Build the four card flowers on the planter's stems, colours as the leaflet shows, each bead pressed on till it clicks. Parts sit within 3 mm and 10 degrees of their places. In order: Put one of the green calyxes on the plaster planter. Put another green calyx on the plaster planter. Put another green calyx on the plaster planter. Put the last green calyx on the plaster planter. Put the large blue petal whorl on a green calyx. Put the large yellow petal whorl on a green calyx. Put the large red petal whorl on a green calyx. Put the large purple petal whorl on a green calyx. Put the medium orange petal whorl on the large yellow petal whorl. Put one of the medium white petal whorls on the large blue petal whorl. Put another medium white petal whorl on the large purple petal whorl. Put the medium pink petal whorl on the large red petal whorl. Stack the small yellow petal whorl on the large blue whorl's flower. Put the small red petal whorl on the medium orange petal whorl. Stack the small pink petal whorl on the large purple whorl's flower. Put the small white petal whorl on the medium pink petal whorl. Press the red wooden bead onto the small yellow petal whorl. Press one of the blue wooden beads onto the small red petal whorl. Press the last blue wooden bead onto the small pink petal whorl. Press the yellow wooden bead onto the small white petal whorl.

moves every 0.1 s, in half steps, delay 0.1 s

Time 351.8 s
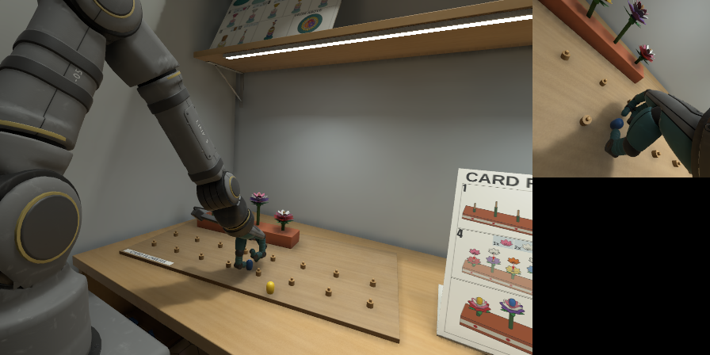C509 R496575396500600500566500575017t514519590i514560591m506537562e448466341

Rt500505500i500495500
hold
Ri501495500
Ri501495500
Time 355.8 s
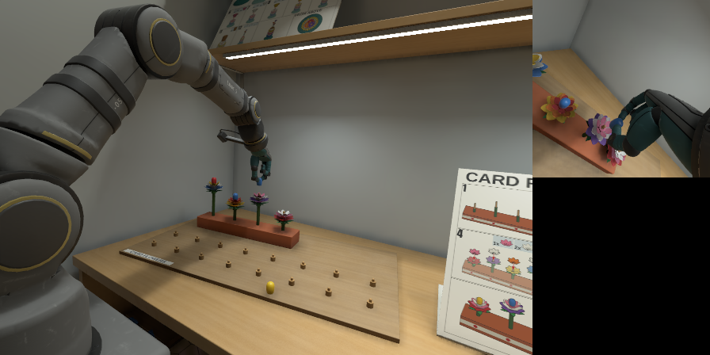C509 R499536446500600499552501585005t515526591i516549592m506538552e458474351

hold
hold
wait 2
R502496501
hold
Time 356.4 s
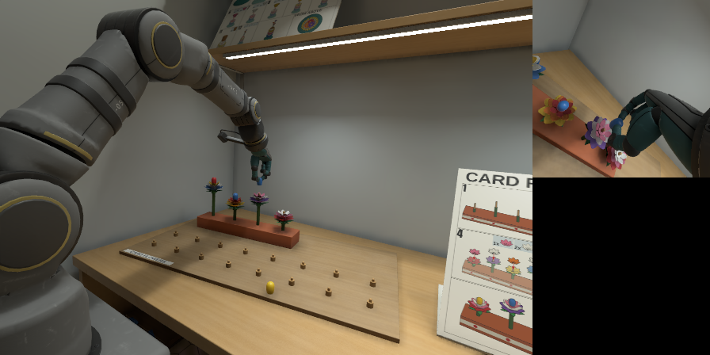C509 R499536446500600500552500585005t515526591i516549592m506538552e459474351

hold
R503500499
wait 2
R503512499499502502500
R503526497497504501500
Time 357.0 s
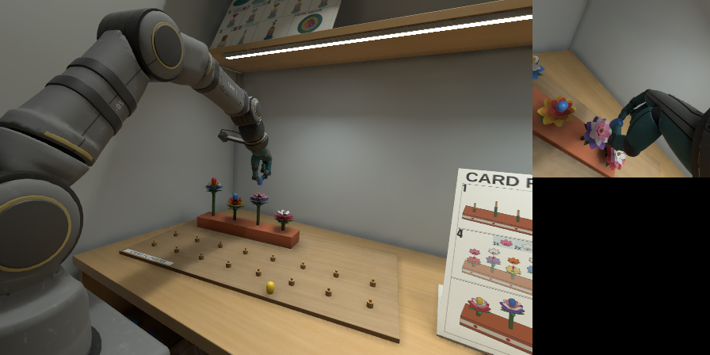C509 R500536446500600500552500585005t515526591i516549592m506538552e459474351

R503536497
R501538498
R500532500
R500526500
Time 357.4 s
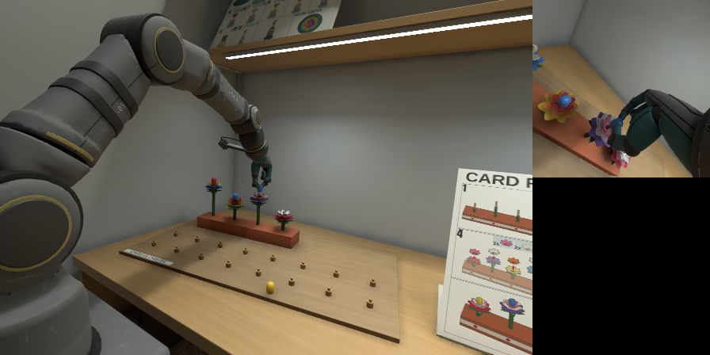C509 R500542446499600499554501584005t515526591i516549592m506538552e459475353

R501516498
R503508499
hold
hold
R503506499t502519489i504482487
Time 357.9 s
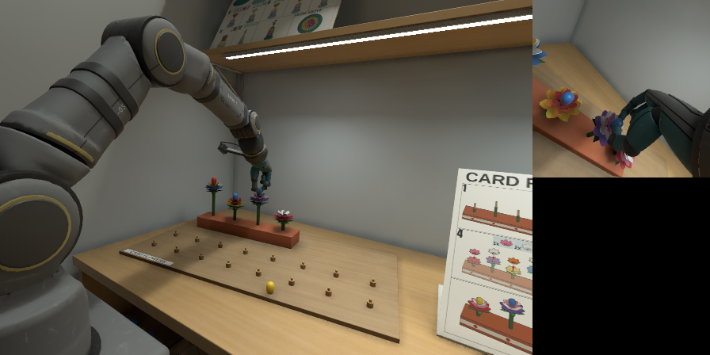C509 R500544446500600499554501584005t515526591i516549592m506538552e459476353

R503510499t502523486i504479484
R503518499i505479483
R503524499t502523485
hold
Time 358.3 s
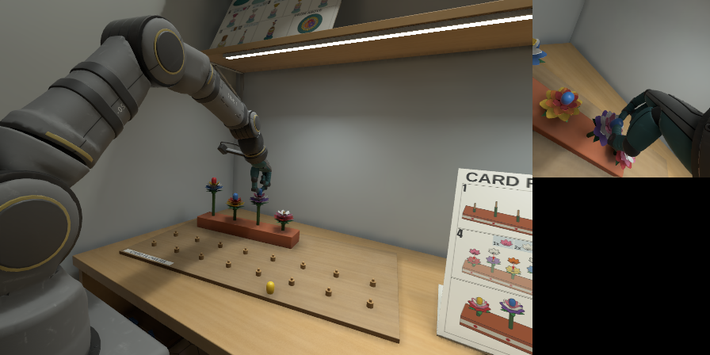C509 R500544446500600500554500584005t515526591i515549592m506538552e459476353

R503524499
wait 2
R503506499
R503494499
R503492499497500501500
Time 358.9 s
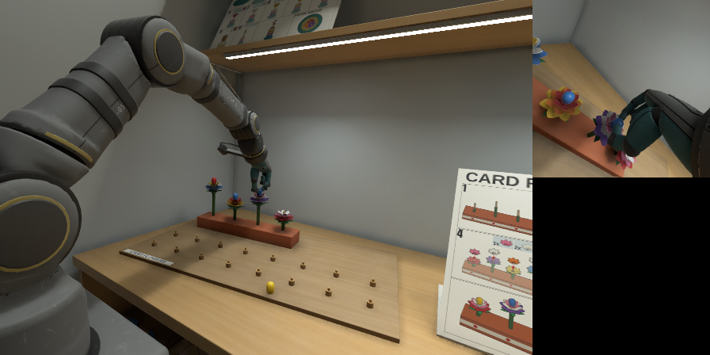C509 R500545446500600499554501584005t515526591i515549591m506538552e459476353

R503492499
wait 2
Rt502519489i504483488
Rt500507497i501494497
Rt500499500i500501500
Rt500498500
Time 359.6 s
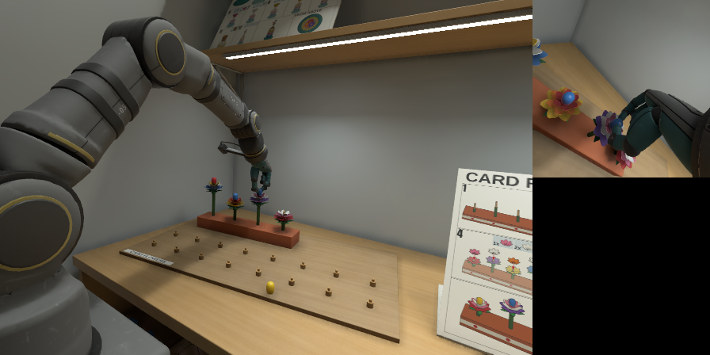C509 R500544446499600498554502584005t515526591i515549592m506538552e459476353

Rt500498500i500503500
Rt500497500i500503500
Rt500495500i499507500m500499502
Rt499494499i499509499m500499505
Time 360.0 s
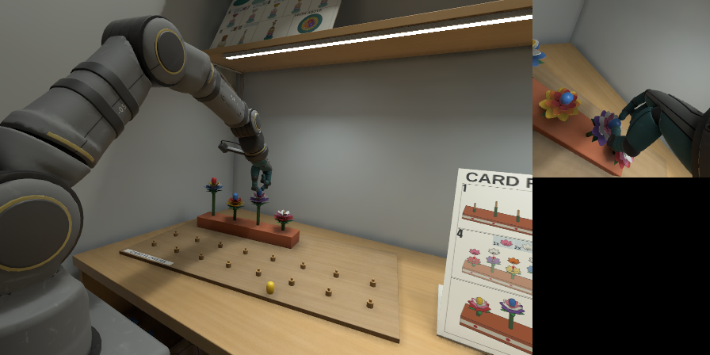C509 R500543446499600499554502584008t515524591i515551592m506538552e459476353

Rt499496499m500498506
Rm500499506
Rm500500505
hold
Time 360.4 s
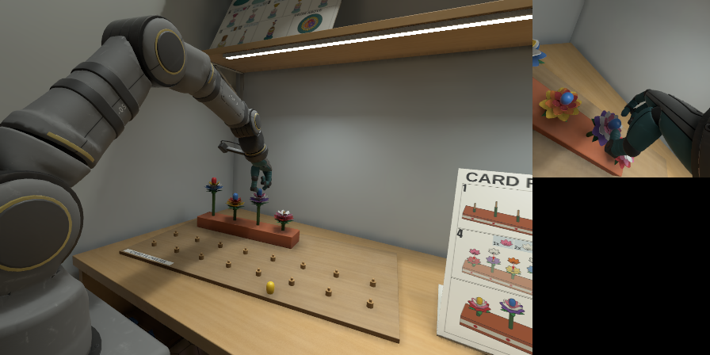C509 R500544446499600498554502584017t514519590i514560591m506536558e459476353

hold
R502482501m500500501
R502468494500498500500
R505466466500488500500
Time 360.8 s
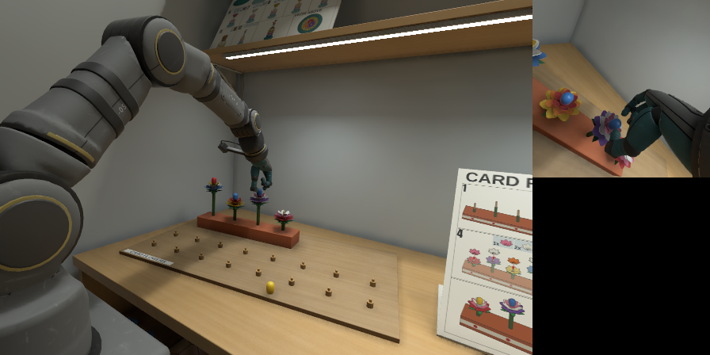C509 R500543446499600498554502584017t514519590i514560591m506536562e459476353

R508480431500476500500
R512506403502466501500
R514528391502462501500
R512546388500462500500
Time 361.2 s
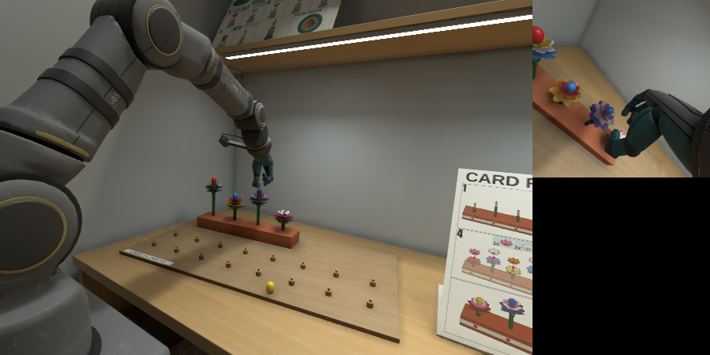C509 R501539437500600499544501590017t514519590i514560591m506536562e460470344

R514552389500462500500
R512556390499462502500
R514556391499460502500e538498431
R514556391500460500500e540504431
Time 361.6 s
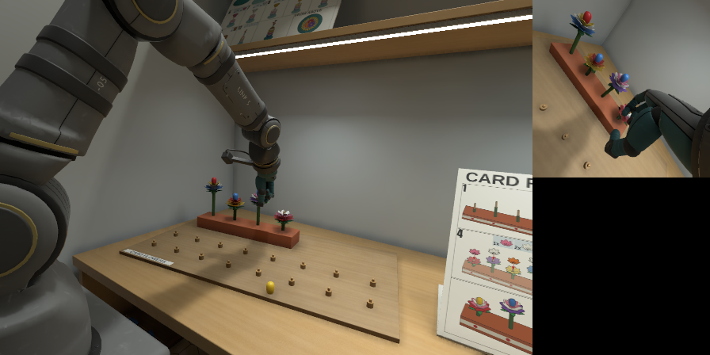C509 R503548417500600499522501598017t514519590i514560591m506536562e464466331

R516554389500460500500
R514554389500462500500
R514552389500462500500
R514550389500462500500
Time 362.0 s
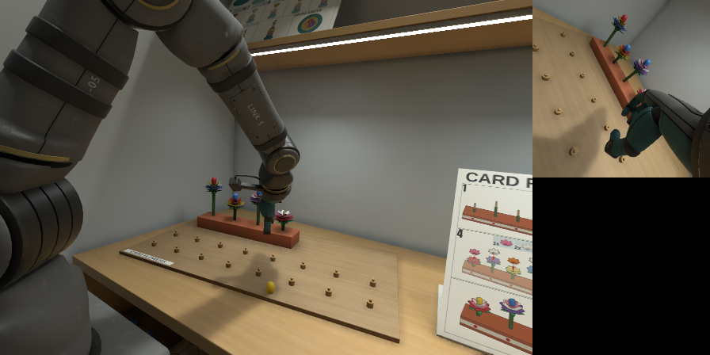C509 R505558398500600500499500600017t514519590i514560591m506536562e471467319

R514546391500462500500
R512538409500468500500
R508526431500476500500
R505514461498486499500
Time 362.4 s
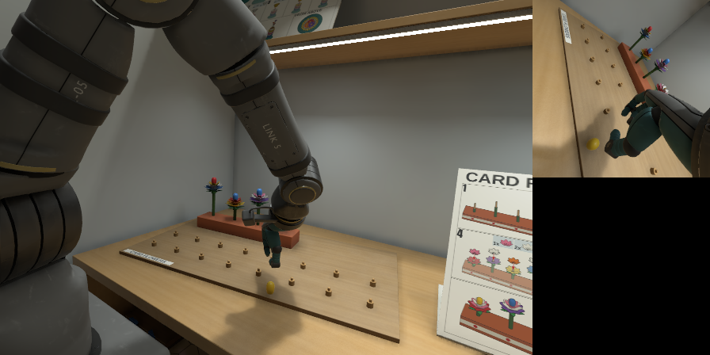C509 R507566380500600500477500597017t514519590i514560591m506536562e476470309

R502506482
hold
hold
hold
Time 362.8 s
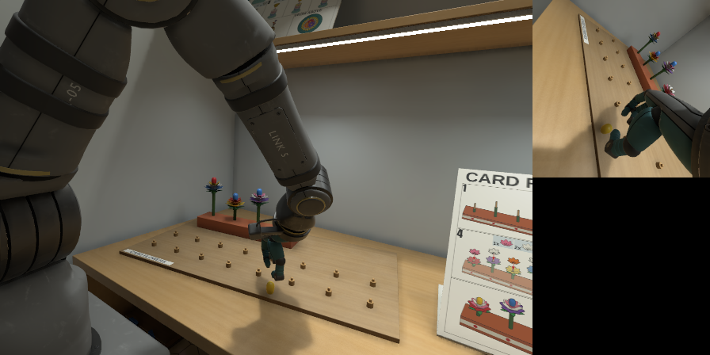C509 R508568374500600500471500596017t514519590i514560591m506536562e477470307

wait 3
R499500502
hold
hold
R502518501
R502534501500502500500
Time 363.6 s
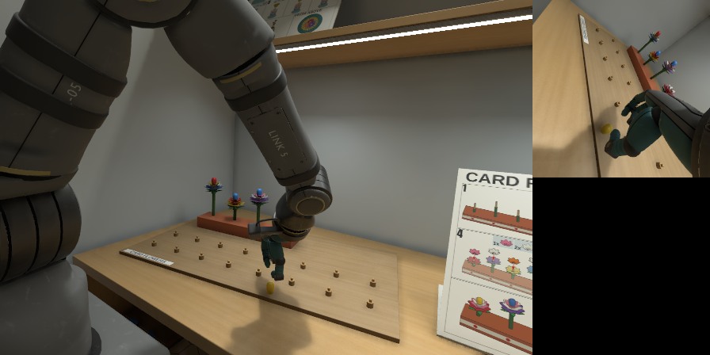C509 R507568375500600500471500596017t514519590i514560591m506536562e477470307

R502544501
R499538502
R500524500
R500512500
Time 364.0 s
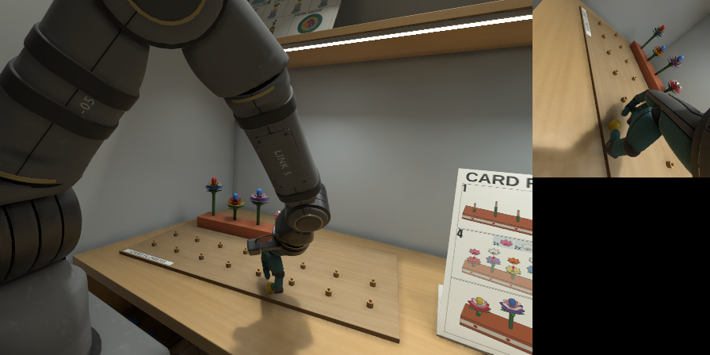C509 R508575375500600500472500596017t514519590i514560591m506536562e481474307

hold
Rt500502500i500498500
Rt500505500i500495500
hold
Ri500495500
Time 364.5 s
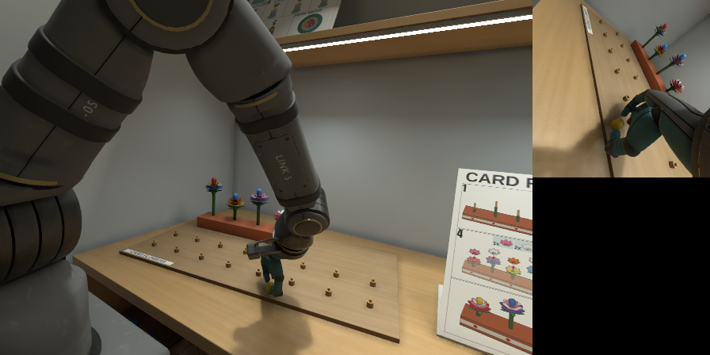C509 R508576375500600500472500596015t514520590i514558591m506536562e482474307

Ri501495500
Rt501502500i501495500
Rt501502500i501495500
Rt500503500i500495500
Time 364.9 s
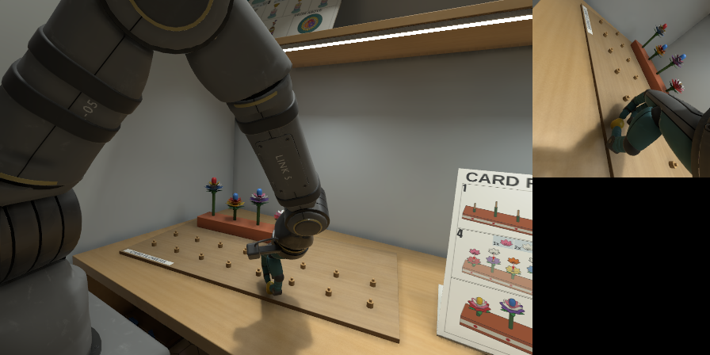C509 R508575375500600500472500596008t514524590i515552591m506536562e482474307

Rt500503500i500498500
Rt500504498i501496498m500500499
Rt501510495i502490494m500500498
Rt502515491i503485490m500500497
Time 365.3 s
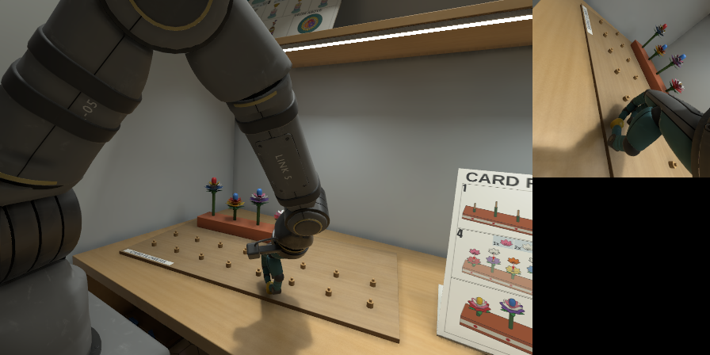C509 R508575375500600500472500596005t515526591i515550592m506536562e482474307

Rt502515492
Rt502517491i504484490m500500497
hold
Rm500500497
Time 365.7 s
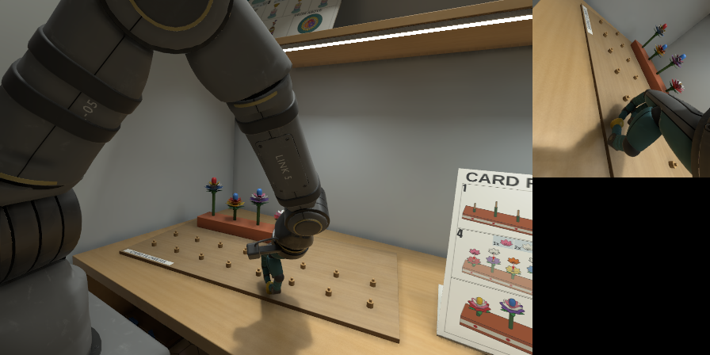C509 R508575375500600500472500596004t515526590i515549592m506536559e482474307

hold
hold
R499484502m500500497
R501466504499502502500
